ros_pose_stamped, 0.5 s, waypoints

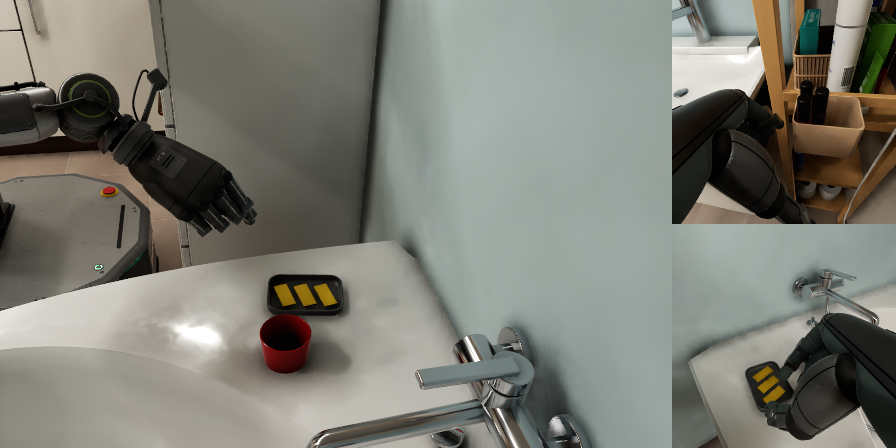R 482 -577 148, 47 23 -85, 60 -79 11, 17, tips 18 30 147, 19 79 148, 7 52 87, -12 48 78, -25 47 70. L 552 759 340, 42 22 -88, 46 -89 0, 114, tips 18 13 147, 25 -124 148, 5 -124 149, -15 -125 145, -33 -123 122. Camera 444 -1317 670, 20 78 -59, 98 -21 5
right_pose: {position: {x: 0.4818, y: -0.5770, z: 0.1481}, orientation: {x: -0.907, y: -0.321, z: -0.271, w: 0.033}}
right_gripper: {position: 0.0174}
right_thumb: {thumb_x: 0.0183, thumb_y: 0.0299, thumb_z: 0.1471}
right_index: {index_x: 0.0185, index_y: 0.0786, index_z: 0.1484}
right_middle: {middle_x: 0.0073, middle_y: 0.0517, middle_z: 0.0874}
right_ring: {ring_x: -0.0118, ring_y: 0.0482, ring_z: 0.0775}
right_little: {little_x: -0.0251, little_y: 0.0470, little_z: 0.0700}
left_pose: {position: {x: 0.5519, y: 0.7593, z: 0.3397}, orientation: {x: -0.942, y: -0.232, z: -0.237, w: 0.059}}
left_gripper: {position: 0.1142}
left_thumb: {thumb_x: 0.0179, thumb_y: 0.0126, thumb_z: 0.1470}
left_index: {index_x: 0.0251, index_y: -0.1241, index_z: 0.1484}
left_middle: {middle_x: 0.0047, middle_y: -0.1245, middle_z: 0.1491}
left_ring: {ring_x: -0.0149, ring_y: -0.1252, ring_z: 0.1447}
left_little: {little_x: -0.0334, little_y: -0.1230, little_z: 0.1224}

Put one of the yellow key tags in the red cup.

right_pose: {position: {x: 0.5289, y: -0.6181, z: 0.0551}, orientation: {x: -0.927, y: -0.077, z: -0.365, w: 0.030}}
right_gripper: {position: 0.0209}
right_thumb: {thumb_x: 0.0173, thumb_y: 0.0279, thumb_z: 0.1477}
right_index: {index_x: 0.0175, index_y: 0.0826, index_z: 0.1494}
right_middle: {middle_x: 0.0072, middle_y: 0.0517, middle_z: 0.0892}
right_ring: {ring_x: -0.0118, ring_y: 0.0482, ring_z: 0.0785}
right_little: {little_x: -0.0255, little_y: 0.0459, little_z: 0.0709}
left_pose: {position: {x: 0.5518, y: 0.7594, z: 0.3397}, orientation: {x: -0.941, y: -0.232, z: -0.238, w: 0.059}}
